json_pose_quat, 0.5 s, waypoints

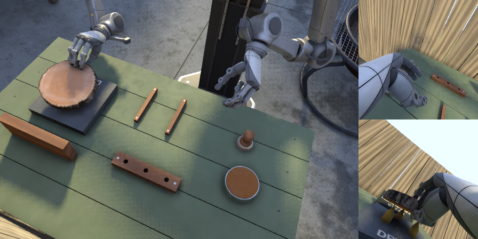R 544 -378 110, 87 1 -49, 49 0 87, 24, tips 15 26 134, 28 64 133, 6 67 133, -11 66 130. L 495 111 174, 55 -54 -64, -71 -70 -1, 50, tips 13 -17 134, 26 -83 135, 7 -84 135, -11 -43 72. Base. Camera 999 162 791, -50 -18 -85, -41 91 4
{"right": {"position": [0.544, -0.378, 0.110], "rotation": [0.355, 0.608, 0.613, 0.359], "gripper": 0.024, "thumb": [0.015, 0.026, 0.134], "index": [0.028, 0.064, 0.133], "middle": [0.006, 0.067, 0.133], "ring": [-0.011, 0.066, 0.130]}, "left": {"position": [0.495, 0.111, 0.174], "rotation": [0.160, 0.835, -0.349, 0.394], "gripper": 0.050, "thumb": [0.013, -0.017, 0.134], "index": [0.026, -0.083, 0.135], "middle": [0.007, -0.084, 0.135], "ring": [-0.011, -0.043, 0.072]}, "base": [0.000, 0.000, 0.000]}

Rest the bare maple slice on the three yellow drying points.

{"right": {"position": [0.539, -0.378, 0.089], "rotation": [0.345, 0.613, 0.622, 0.345], "gripper": 0.016, "thumb": [0.015, 0.025, 0.133], "index": [0.024, 0.068, 0.134], "middle": [0.006, 0.068, 0.132], "ring": [-0.011, 0.067, 0.129]}, "left": {"thumb": [0.013, -0.018, 0.134], "middle": [0.007, -0.083, 0.135], "ring": [-0.011, -0.044, 0.072]}}
